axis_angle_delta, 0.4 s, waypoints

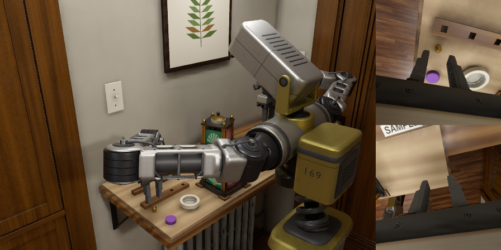R 320 -330 183, 0 1 -100, -5 -100 -1, 33. L 378 261 72, 0 0 -100, -5 -100 0, 33. Base. Camera -369 841 702, 66 -66 -37, -71 -70 -2

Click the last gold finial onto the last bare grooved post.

right position: 0.0 0.0 0.0
left position: 0.1 0.1 -3.5; rotation: 0.71 -0.62 0.33 0.2
base: 0.0 0.0 0.0
